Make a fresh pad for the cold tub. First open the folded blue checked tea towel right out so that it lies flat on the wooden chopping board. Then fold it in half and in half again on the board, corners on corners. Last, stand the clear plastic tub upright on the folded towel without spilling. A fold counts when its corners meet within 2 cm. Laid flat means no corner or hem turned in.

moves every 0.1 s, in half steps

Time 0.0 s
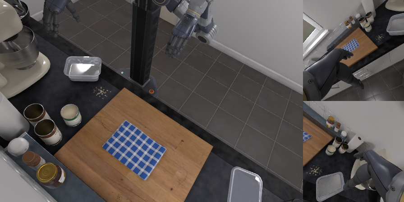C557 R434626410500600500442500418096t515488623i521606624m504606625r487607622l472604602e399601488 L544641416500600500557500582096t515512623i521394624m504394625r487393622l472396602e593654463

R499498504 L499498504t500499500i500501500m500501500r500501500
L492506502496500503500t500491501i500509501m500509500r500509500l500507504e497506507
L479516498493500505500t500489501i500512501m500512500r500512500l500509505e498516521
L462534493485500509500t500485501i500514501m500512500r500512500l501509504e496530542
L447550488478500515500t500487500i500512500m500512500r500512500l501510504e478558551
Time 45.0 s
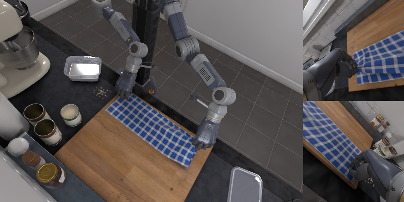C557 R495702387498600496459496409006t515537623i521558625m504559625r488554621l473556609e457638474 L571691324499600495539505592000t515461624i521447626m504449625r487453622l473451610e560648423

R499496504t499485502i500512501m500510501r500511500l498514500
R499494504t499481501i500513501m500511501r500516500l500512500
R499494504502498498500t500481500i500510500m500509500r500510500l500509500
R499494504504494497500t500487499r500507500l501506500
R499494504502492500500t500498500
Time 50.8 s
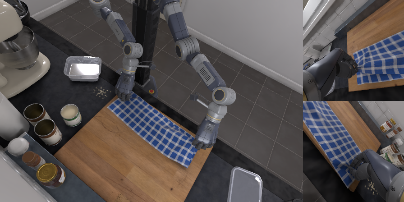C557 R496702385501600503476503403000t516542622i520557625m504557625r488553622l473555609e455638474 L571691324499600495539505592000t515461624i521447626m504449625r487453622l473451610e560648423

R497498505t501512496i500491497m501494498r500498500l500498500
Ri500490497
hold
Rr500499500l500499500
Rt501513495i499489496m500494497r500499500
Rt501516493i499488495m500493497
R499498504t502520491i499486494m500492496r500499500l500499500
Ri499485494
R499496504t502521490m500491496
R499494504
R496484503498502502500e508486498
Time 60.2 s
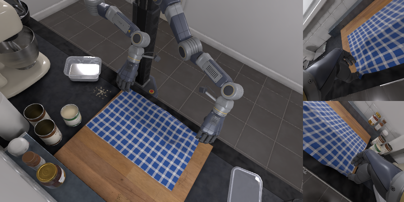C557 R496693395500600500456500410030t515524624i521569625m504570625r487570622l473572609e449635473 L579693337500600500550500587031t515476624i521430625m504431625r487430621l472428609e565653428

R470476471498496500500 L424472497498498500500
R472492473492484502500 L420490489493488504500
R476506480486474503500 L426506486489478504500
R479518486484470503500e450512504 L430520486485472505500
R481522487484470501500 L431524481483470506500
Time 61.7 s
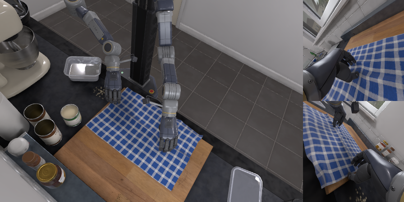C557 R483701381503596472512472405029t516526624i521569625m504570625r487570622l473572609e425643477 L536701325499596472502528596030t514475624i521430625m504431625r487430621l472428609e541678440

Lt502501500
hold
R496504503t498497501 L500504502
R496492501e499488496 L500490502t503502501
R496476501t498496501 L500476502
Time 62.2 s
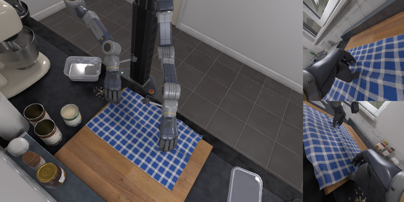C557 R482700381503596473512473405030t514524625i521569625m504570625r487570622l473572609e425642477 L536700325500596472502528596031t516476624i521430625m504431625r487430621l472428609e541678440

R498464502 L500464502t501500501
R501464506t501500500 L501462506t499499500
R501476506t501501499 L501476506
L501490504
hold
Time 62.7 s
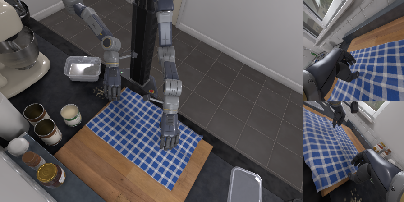C557 R482694381503596473512472405030t515524624i521569625m504570625r487570622l473572609e423639476 L536694325500596472502528596030t515476625i521430625m504431625r487430621l472428609e542677438

hold
hold
hold
L501496504t504498500i500496500m500499501
Lt528485497i501477500m500486504r500495501l500499500
Lt547465485i503454493m500461503r499477502l497491500
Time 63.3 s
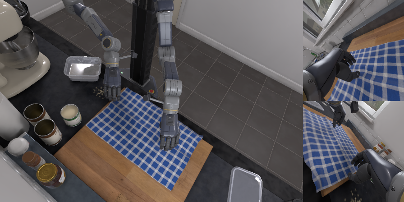C557 R482695381503596473512472405030t515524624i521569625m504570625r487570622l473572609e423639476 L536695325499596472502528596032t522473625i521424626m504428627r487429622l472428609e542677438

Lt547447469i505437476m500431487r497447493l492475495
Lt522439457i505451474m501434476r496435478l489460485
Lt496449460i503474482m501456475r497453479l491463481
Lt486470477i501492492l496476484
Lt491490493i500495494m500493493r499491491l499490491
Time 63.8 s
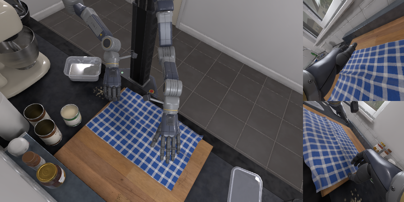C557 R482695381503596473512472405030t515524624i521569625m504570625r487570622l473572609e423639476 L536695325499596472502528596029t562399576i526361601m505350605r483360603l461383592e542677438

Lt494497500l499494493
Rt505502501i500504501 Lt497498500
Rt528514498i501523500m499512503r500505501l500501500 Li500499499
Rt547534486i503549491m499543502r499525502l497510500
Rt547553469i505559479m500562492r497547496l492528494 Lt501500500
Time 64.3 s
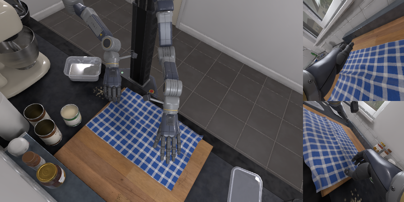C557 R482695381503596473512472405037t541535623i522592626m504584629r487577623l472574609e423639476 L536695325499596472502528596029t556396574i526357596m504347602r482355598l460378585e542677438

Rt523561457i505550473m501564479r496558484l490538486
Rt498551460i503526481r496549476l491536482
Rt486531476i501512489r498529480l495525482 Lt499500500
Rt489513489i500505495m500510490 Lt498499500
Rt493504498m500507493r500505494l499505494
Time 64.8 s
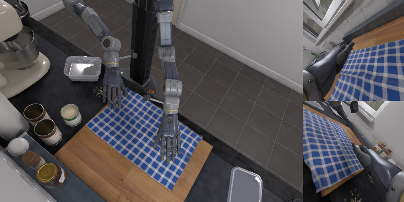C557 R482695381503596473512472405027t559602574i526642599m504648607r482642600l461620588e423639476 L536695325499596472502528596030t558397574i526357597m504347602r482355598l460377585e542677438

R501508504l499503497 L498508502t499500500
R501524504t498501501r500502498 L500524502
R499548506 L500546502
R499568506 L502568502t499500500
R502574508e524532505 L500574502t499499500
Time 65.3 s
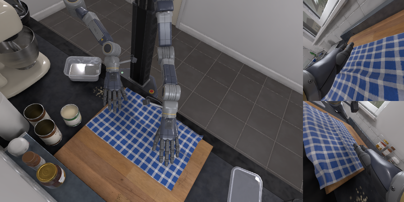C557 R482704381503596473512473405029t556604574i526643597m504654602r482645597l460623585e425644477 L536705324499596472502528596030t556397574i526357597m504347602r482355598l460377585e541679440

R499560506t501500500 L500560502
R499542506 L501542504
R499528504 L501526504
R499516504t497501500 L501512504t501500500
L498504502
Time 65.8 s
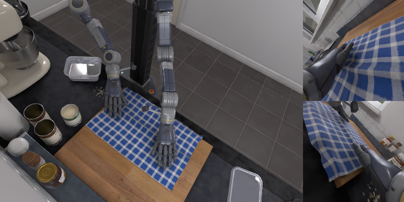C557 R482716382503596473512473405029t557603574i526643597m504654602r482645597l460623585e429649478 L537716324499596472502528596029t556396574i526357597m504347602r482355598l460377585e540680442

hold
Rt501500500 Lt497499500
Lt496499500
R498500498 L498498498t497499500
R492502489t501499500 L494500489t502501500
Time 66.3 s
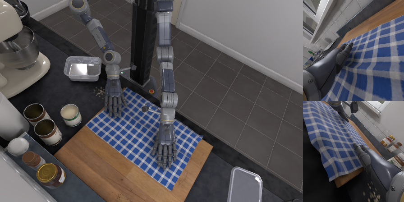C557 R482716381503596472512472405029t556604574i526643597m505654601r482645597l460623585e429649478 L536716324499596472502528596029t553395574i526357597m504346601r482355598l460377585e540680441

R484502481m500499501 L487500478t502501500m500501501
R478500474t499500500 L482500471
R476500470t499500500m499498502 L481500465
R475500468 L478500464
R476498470m499497503 L481498467
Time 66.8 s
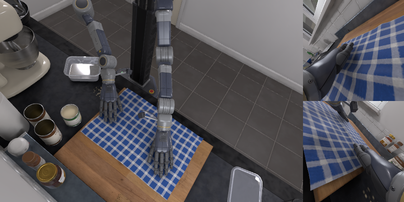C557 R477716373503596472512472405030t555604574i526643597m505655600r482645597l460623585e435648477 L532716315500596472502528596030t555396574i526357597m504346601r482355598l460377585e538673433

R479498476t501500500 L482498471m501502502
R487490484m499497503 L488488480
R493478497m499497503 L495472495m501503503
R501456506e474474493 L507450507m500501501
R505436513m500501500 L521430512502504500500m500499500
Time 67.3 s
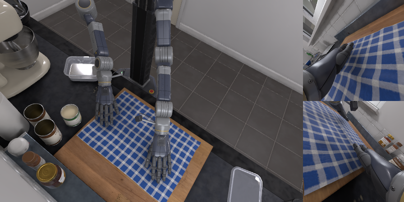C557 R474712369503596473512472405028t556604574i526643597m504651604r482645597l460623585e437646476 L530711310500596472502528596029t555396574i526357597m505348603r482355598l460377585e537668428

R513432524504508499500m501502499 L543426520506510501500
R521440534510520500500 L571438527510516500500m500499499
R531448541512528500500m500500499 L588452533512520498500m500499499
R533452544513530502500 L595456534512520498500m500498498
R536458546514530499500m500500499 L593460536512522500500m500498498
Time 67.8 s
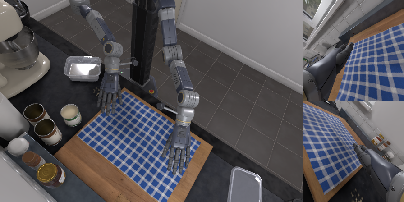C557 R480697377499598480494480402029t556604574i526643597m504653602r482645597l460623585e432637474 L549696317497598481516520597030t555396574i526357597m505347602r482355598l460377585e548665428

R535464544516528499500e536470489 L592466541514522497500m500498497e557458491
R537472544518526496500 L588472543515522495500
R539478541520526496500 L585478546515522495500m500500499
R536484536518524496500 L569484541512518498500m500501501
R528488529514518497500 L549488531510512498500
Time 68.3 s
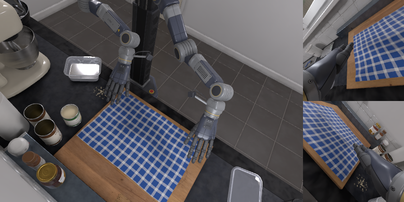C557 R490690388499600496469496405029t556604574i526643597m504653602r482645597l460623585e443631472 L572690328497600494536507593030t555396574i526357597m505346601r482355598l460377585e561655427

R516492521510510498500 L527492521506508499500
L508494511
hold
R498498502500500500500
hold
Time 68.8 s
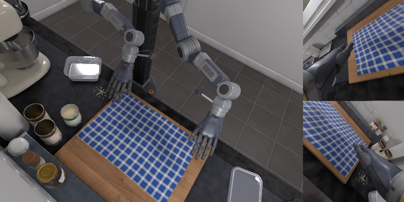C557 R492689390500600500464500407029t556604574i526643597m504653602r482645597l460623585e446630472 L575689331498600496539504592030t555396574i526357597m505346601r482355598l460377585e563652427

hold
hold
hold
Lt511508505i499504506m499503503
Lt523533521i498513514m499513512r501506506l501501502
R499498504 Lt515563538i496529523m499529519r503515513l504506508
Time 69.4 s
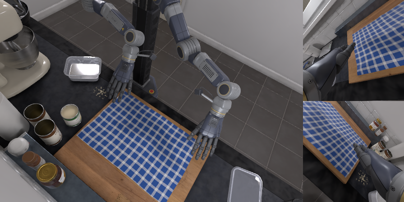C557 R492689390500600500464500407029t556604574i526643597m504653602r482645597l460623585e446630472 L576689331498600496539504592034t566404579i526360602m504350605r482356599l460378585e563652427

Lt481586546i496531521m500534519r504523518l508512513
Lt442588531i497521513m500531512r504529517l509514513
Lt448559514i498513506m500519506l507509508
Lt464532500m500512502r501515506l504506504
Lt487512497l502505503
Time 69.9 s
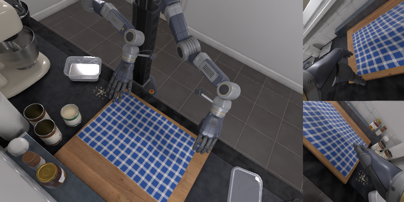C557 R492689390500600500464500407029t556604574i526643597m504653602r482645597l460623585e446630472 L576689331498600496539504592096t525505625i521392623m504389625r487388620l470392600e563652427

Lt493505499
hold
Rl500501498 Lt498500500
Rt510492505i499496506m500498503r500499501
Rt522467521i498489512m500487512r501494506l501500500
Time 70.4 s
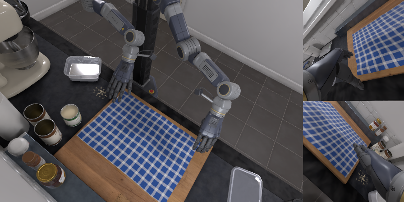C557 R492689390500600500464500407029t556604574i526643597m504653602r482645597l460623585e446630472 L576689331498600496539504592096t515512623i521394624m504394625r487393621l472399604e563652427

Rt514437539i496473522m500471520r502487512l503496505
Rt481414545i496472520m500467518r504476519l507489511
Rt442412531m500467512r504474516l509486513
Rt449440514i498485507r503482510l508490509
Rt465468500m500488502r501486506
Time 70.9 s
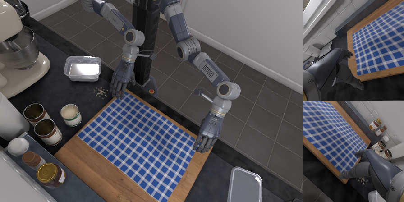C557 R492689390500600500464500407096t530499626i522611622m504610625r487616618l469609599e446630472 L576689331498600496539504592096t515512623i521394624m504394625r487393621l473399604e563652427

Rt486488497r501491503l502495503
Rl501497502
Rt496505501i500492502m499496500r500493501l501497502 Lt500496501i500508501m500504500r500505500l500505502
R498502502t498512501i500484501m499488500r500487500l501493504 L501500504t500488501i500516501m500512500r500513500l500511505
R498504502t499516501i500485501m500488500r500488500l500490505 L498504502t500489501i500515501m500512500l500512504
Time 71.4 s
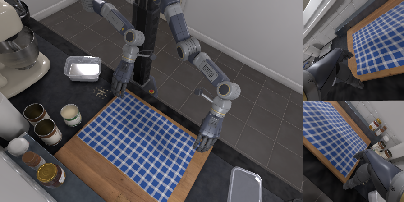C557 R492689390500600500464500407092t515493624i521598626m504602625r488603622l472601604e446631472 L576689331498600496539504592092t515508624i521402625m504398625r487398622l473406607e563652426

R498506502t500512500i500489500m500488500r500489500 L498506502t500487500i500512500m500512500r500512500l500513502
R498506502t500511500i500489500m500488500r500488500l500491503 L498506502500500498500t500489500i500512500m500512500r500512500l500512500
R498506502t500512500i500488500m500488500r500488500l500490501 L498504502t500488500i500512500m500512500r500512500l500511500
R498506502500500498500t500513500i500489500m500488500r500488500l500486501 L496504503500498500500t500487500i500512500m500512500r500512500l500504500
R499506504t500511500i500489500m500488500r500488500l500488500 L496506503t500489500i500507500m500512500r500512500l500505500
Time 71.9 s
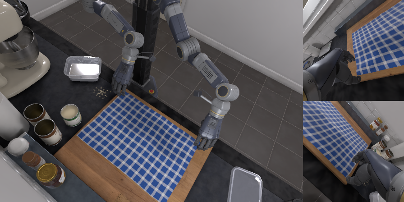C557 R492691390500600500464500407056t515511625i521580626m504584625r488585622l472585609e446632472 L576691330499600496539504592058t515491624i521421625m504416625r487416622l473422609e563653426

R499508504502500500500t500509500i500495500m500489500r500489500l500495500 L498508502t500490500i500505500m500511500r500511500
R498510502t500502500i500495500m500495500r500495500l500496500 L498508502502500500500t500497500i500504500m500505500r500505500
R498512500t500502500m500496500r500496500l500497500 L498510502t500497500m500504500r500503500
R498512500i500497500m500499500 L498510502500498500500t500501500i500501500m500501500
R498512502t501509498i500494499m500497499 L496512503t500494499i500503499m500502499
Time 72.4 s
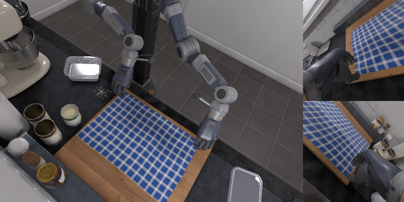C557 R492694389500600502464502407037t515520625i521571626m504573625r488573622l472575609e448633472 L575694330498600498538503593038t515481624i521428625m504427625r487427622l473426609e562653426

R498512502502502498500t500503500i500499500m500499500 L496510501t500497500i500501500m500501500r500501500
R496512501t500501500i500502500 L498510500500498498500t500494500i500503500m500502500
R498510502500500500500 L498508502t500501500i500499500m500499500
R498508502i500502500 L498508502t500501500i500499500m500499500
R498506502t500499500 L498506502500500500500m500499500
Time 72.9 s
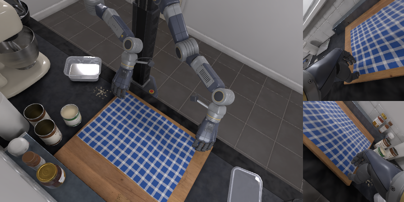C557 R492698389501600502464503407033t515523624i521571625m504571625r488572622l472574609e449635473 L575698329499600497536503593032t515477624i521430625m504429625r487428622l473426609e561653426

R498506502 L498504502
R499506504502500500500 L498504502
R498504502 L499504504
R498504502 L497502505500498500500
R498504502 L496504503
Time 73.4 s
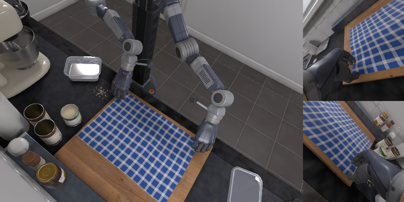C557 R492700388501600503464504407033t515522624i521571625m504571625r488572622l472574609e450636473 L575700329499600498536502593034t515478624i521429625m504428625r487428622l473426609e561653426

R499506504 L498506502
R499508504 L499508504
R499510504 L499508504
R499508504 L499508504
R499504504 L499502504
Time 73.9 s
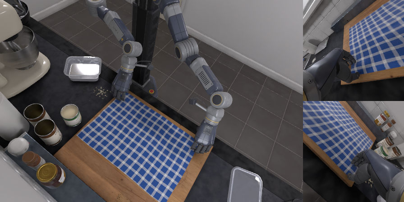C557 R491702388501600503464503407033t515522624i521571625m504571625r488572622l472574609e451637473 L575703328499600498535502593034t515478624i521429625m504428625r487428622l473426609e561653425

hold
hold
Rt500504500i500496500m500496500r500496500l500496500 Lt500496500i500503500m500504500r500504500l500504500
Rt500505500i500495500r500495500l500495500 Li500504500m500505500r500505500l500505500
Rm500496500r500495500l500495500 Li500504500r500505500l500505500
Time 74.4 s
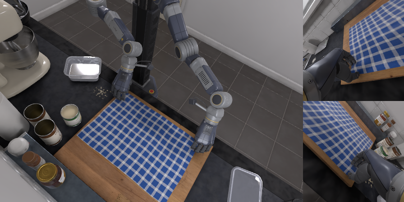C557 R491702388501600503464503407026t515526624i521568625m504568625r488568622l472570609e451637473 L575703329499600498535502593029t515476624i521432625m504432625r487432622l473430609e561653425

Rt500504500i500495500m500496500r500495500l501495500 Lt500495500i500504500m500505500r500505500l500505500
Rt500504500i500495500m500496500r500495500l501495500 Li500504500m500505500r500505500l500505500
Rt500504500i500495500m500496500r500495500l500494500 Lt500495500i500504500m500505500r500505500l500505500
Rt500504500i500495500m500496500r500495500l500495500 Lt500495500i500504500m500505500r500505500l500505500
Rt500504500i500495500m500496500r500495500l500495500 Lt500495500i500505500m500505500r500505500l500505500
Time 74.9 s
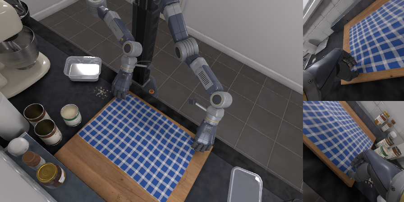C557 R491702388501600503464503407016t515531624i521563626m504563625r488562622l472563609e451637473 L575702329499600498535502593020t515472625i521437625m504438625r487438622l472437609e561653425

Rt500504500i500495500m500496500r500495500l500494500 Lt500494500i500505500m500505500r500505500l500505500
Rt500504500i500494500m500496500r500495500l500495500 Lt500494500i500505500m500505500r500505500l500505500
Rt499504500i500494500m500496500r500495500l500494500 Lt500494500i500505500m500505500r500505500l500505500
Rt499504500i500494500m500496500r500495500l500494500 Lt500493500i500505500m500505500r500505500l500505500
Rt500505500i500494499m500495500r500495500l500494500 Lt500493499i500505500m500505500r500505500l500505500
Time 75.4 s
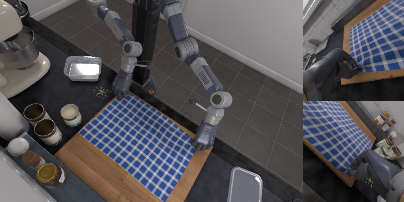C557 R491702388501600503464503407004t515536625i521555626m504556625r488553622l472554610e451637473 L575702329499600498535502593005t515466625i521445626m504446625r487447622l472445609e561652425

Rt500505500i500493499m500495500r500495500l501494500 Lt500492499i500506500m500505500r500506500l500505500
Rt500506500i500493499m500495500r500495500 Lt500492500i500506500m500505500r500506500l500505500
R499504506t500502499i500493498m500494499r500496500 Li500506499m500506500
Ri500497499m500493499 Lt500492498m500503499
Rm500492499 Lt501483494i499510496m500506497l501501500
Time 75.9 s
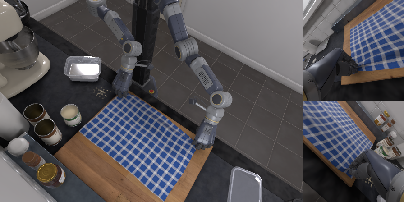C557 R491702388501600503464503407001t516535625i521551626m504552626r488548622l473549610e451637473 L575702328499600497535503593000t515463626i521448626m504450627r487453622l472451609e560652425

Rt500514496i499494498m501497498 Lt502475490i498514494m501508495
Rt501522493i499491496m501497497 Lt502473489i498515494m501509496
Rt502528490i499488495m501497496 Lm501508496
hold
Ri498487495
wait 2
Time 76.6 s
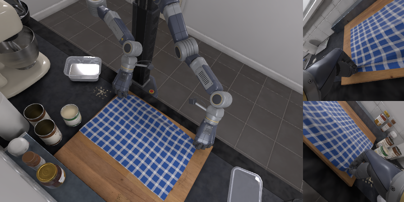C557 R492702388501600503464503407000t516538625i521552626m504553626r488547622l473549610e451637473 L575702328499600497535503593000t513463626i517449625m504451626r487453622l473451609e560652425

hold
R496490503498500500500 L499492504
R496476503496502501500e491484496 L499478504500502500500
R496458503495502503500 L498458502
R496448503493502504500 L499446504498502500500
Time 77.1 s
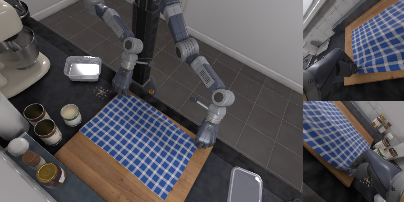C557 R491698388500600501463501407000t516538625i521553626m504553625r488547622l473549610e449634472 L575698328499600498536503593000t513463626i517450625m504451626r487453622l473451609e561652425

R497452505 L499450504498502500500
R499466504496502501500 L497464505
R498482502 L499480504
R499494504498500500500
R499498504
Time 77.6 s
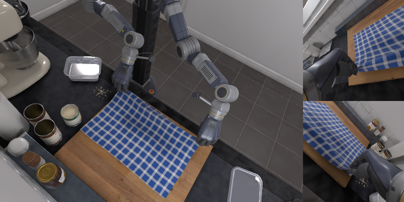C557 R491691388499600497462497407000t516538625i521553626m504553625r488547622l473549610e447631472 L574691328499600497537503593000t513463626i517450625m504451626r487453622l473451609e562650425

hold
hold
hold
hold
hold
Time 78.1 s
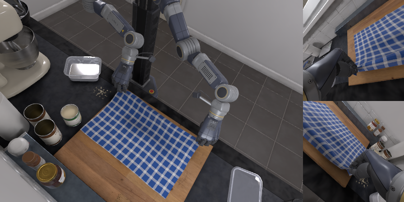C557 R491691388499600497462497407000t516538625i521553626m504553625r488547622l473549610e447631472 L574690328499600497537503593000t513463626i517450625m504451626r487453622l473451609e562650425

hold
R501480506496500503500 L499480504496500501500
R499460506493500504500 L499458504493500504500
R499432506489500504500 L499432506489502504500
R499412504487502505500e491456496 L499410506485502507500
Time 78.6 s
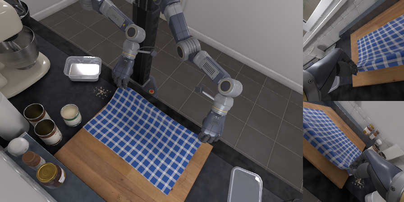C557 R491680388496599491462490408000t516538625i521553626m504553625r488547622l473549609e444628471 L574680328496599491538510592000t513463626i517450625m504451626r487453622l473451609e563651426

R499398504485502505500e495448495 L499398506483502507500
R499396506483502507500e494450499 L502394508483502507500e505484497
R501396506481502508500e498452500 L504394509481502508500e516480499
R502396508483500507500e500454502 L504396509481500508500
R504394511481498508500e495454505 L504394511481498508500
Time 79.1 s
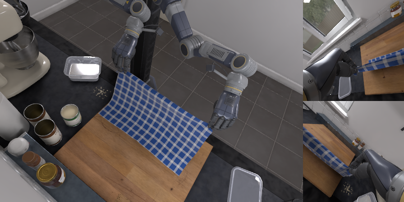C557 R491652388490596475463473411000t516538625i521553626m504553625r488547622l473549610e442614471 L575652328489596474537528588000t513463626i517449625m504451626r487453622l473451609e566648426

R505396515479496508500e495454505 L505394515481496508500
R508396519479494508500e495454507 L508394519479494508500
R508398519479494508500e498456509 L510398520479494508500
R508406519481494508500e500462508 L510406520481494508500
R507420517483494507500e499476506 L510420518483494507500
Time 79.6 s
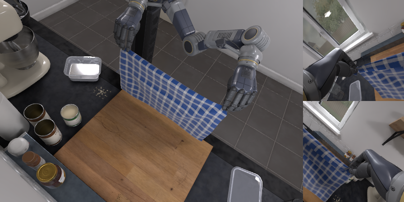C557 R493625391484589456470454417000t516538625i521553626m504553625r488547622l473549610e440602473 L577625332484589456530547583000t513463626i517449625m504451626r487453622l473451609e569643426

R504462511489496504500 L504464511489496504500
R498508502e501522494 L498508500
R487540484e495532493 L487538484
R476556470504500499500 L476554472504500499500
R467566458507500496500 L467566460505500497500
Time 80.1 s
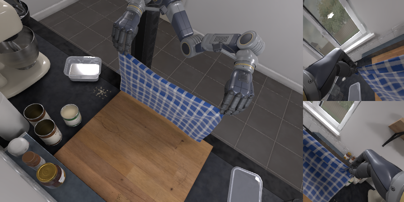C557 R491629388484588454472452417000t516538625i521553626m504553625r488547622l473549609e438606473 L575629329484587454528549583000t513462625i517450625m504451626r487453622l473451609e567646426

R462572451507500496500 L462572451507500496500
R459574447507500496500 L459574447505500497500
R456574446507500495500 L458574445503500495500
R458574445507500495500e510534498 L456574446503500493500
R459574447505500495500 L456572446503500493500
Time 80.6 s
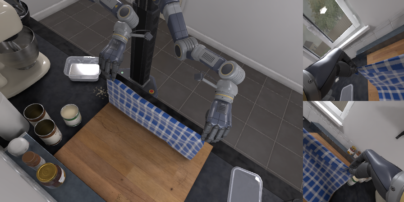C557 R480650373487592462470460414000t516538625i521553626m504553625r488547622l473549609e437616471 L564650314487590459530543585000t513462625i517450625m504451626r487453622l473451609e559648422

R461568449505500495500 L459568449503498495500
R464564452505500497500 L464562454501498496500
R473548465504500497500 L473546467
R482530479502500498500 L482530481500500498500
R491512494 L491512494
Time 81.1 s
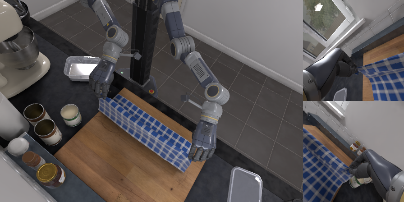C557 R472666361490594466468465412000t516538625i521553626m504553625r488547622l473549610e445624471 L556666302490592461531540586000t513462625i517450625m504451626r487453622l473451609e553643418

hold
hold
hold
hold
hold
hold
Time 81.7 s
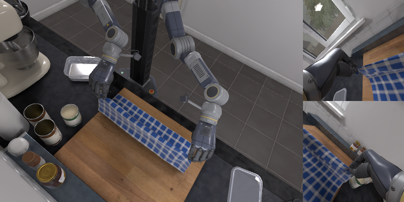C557 R472666361490594466468465412000t516538625i521553626m504553625r488547622l473549609e445625471 L556666301491591461531540586000t513462625i517450625m504451626r487453622l473451609e552643417

R499498506
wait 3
R498514509504500497500 L498512509504502497500
R499532516509502494500 L497530517507502495500
R504552528515504493500 L504550528513502491500
R512564540519504492500 L512564540518504490500
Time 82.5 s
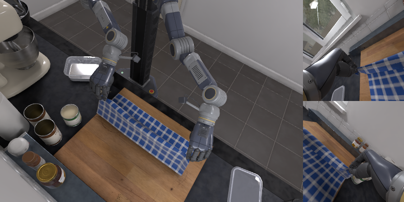C557 R472673363493596472466472410000t516538625i521553626m504553625r488547622l473549609e445627471 L556673304494594466534534588000t513462625i517450625m504451626r487453622l473451609e552645418

R522570551523502493500 L522570551523502493500
R528570558525502495500e513518505 L530568557527500494500t504475490
R530564557525500495500 L528564556527500494500
R524558550524500495500 L524558550524498495500
R518550537516500497500 L518548537516498497500
